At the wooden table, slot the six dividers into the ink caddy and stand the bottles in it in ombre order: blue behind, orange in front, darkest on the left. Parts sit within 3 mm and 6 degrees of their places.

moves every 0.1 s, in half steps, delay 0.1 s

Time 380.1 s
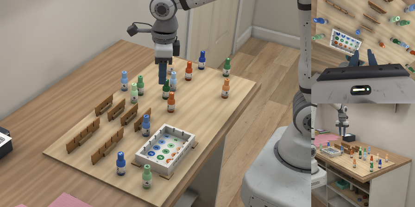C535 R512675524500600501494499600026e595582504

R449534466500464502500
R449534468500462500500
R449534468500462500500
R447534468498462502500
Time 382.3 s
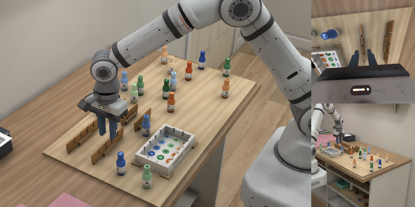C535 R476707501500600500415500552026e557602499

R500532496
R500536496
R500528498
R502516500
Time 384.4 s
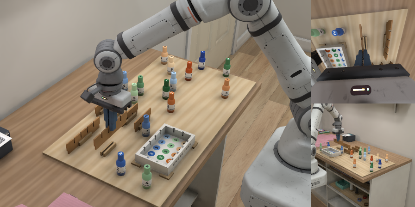C535 R482695500499600500415500552003e567594499

R594472490
R600490491
R602498491
R600506491
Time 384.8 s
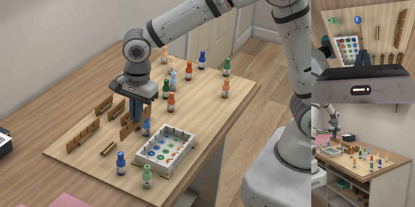C535 R502690498499600500415500552003e586585498

R594516490
R573536492
R549552495
R524550499
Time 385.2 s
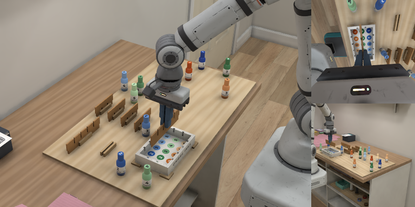C535 R520696496499600500415500552003e595582497

R508538501
R502520500
hold
hold
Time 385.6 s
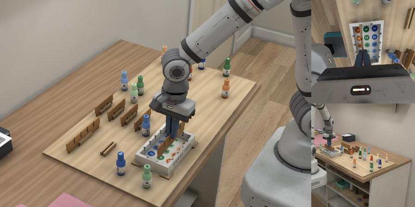C535 R522703496500600499415500552003e592583497

hold
hold
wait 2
R498508500
R498516500498500502500
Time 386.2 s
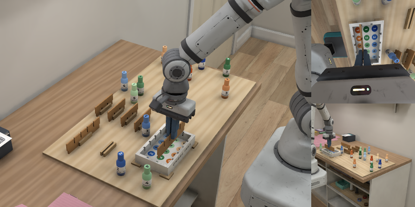C535 R522703496500600500415500552003e592583497

R500520500
R500518500496500504500
R500516500
R500514500
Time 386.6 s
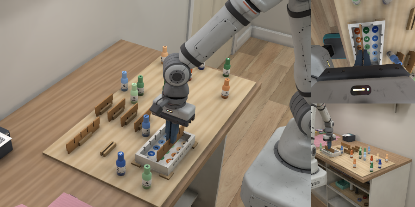C535 R522707496498600497415500552003e589584498

R500510500
R500508500
R502504502
R504502502
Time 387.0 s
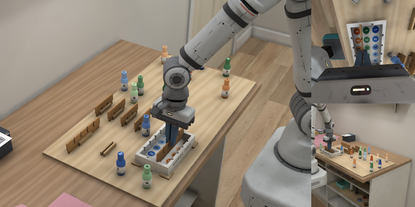C535 R522709496498600497415500552003e588584498

R502502502502500498500
R500506500504500496500
R500510498
R500512498
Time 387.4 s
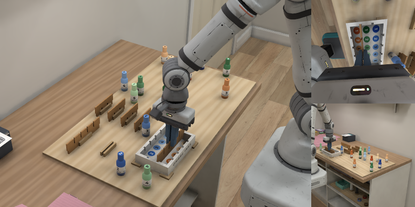C535 R522710496499600499415500552003e587585497

R500512500502500500500
R500510500
R500506500500500500500
R500502500
